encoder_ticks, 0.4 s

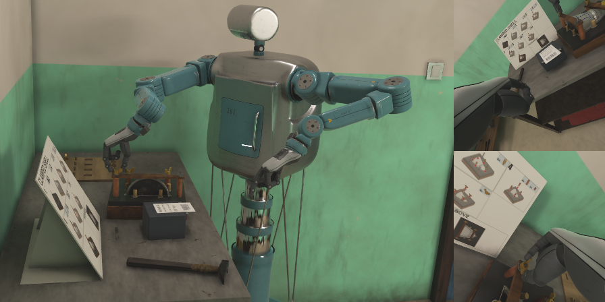R joints 83 5 -84 62 42 -101 107, 602 -91 992, 1 1 -100, 60 -80 0, 9, tips 5 29 124, 17 64 126, 6 44 69. L joints 33 97 -49 131 61 -37 33, 380 359 988, 0 0 -100, -95 30 0, 0, tips 33 -78 95, 29 -110 121, 5 -40 64. Torso joints 357. Base. Camera 1661 1331 1535, -72 -65 -26, -68 73 6
2997,2100,1095,2755,2524,903,3264,9,5,29,124,17,64,126,6,44,69,2429,3156,1490,3538,2741,1630,2424,0,33,-78,95,29,-110,121,5,-40,64,357,0,0,2048

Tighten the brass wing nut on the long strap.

3008,2030,1089,2621,2557,864,3345,7,15,31,124,15,62,125,6,44,72,2429,3156,1489,3539,2738,1631,2426,0,33,-78,95,29,-110,121,5,-40,64,358,0,0,2048
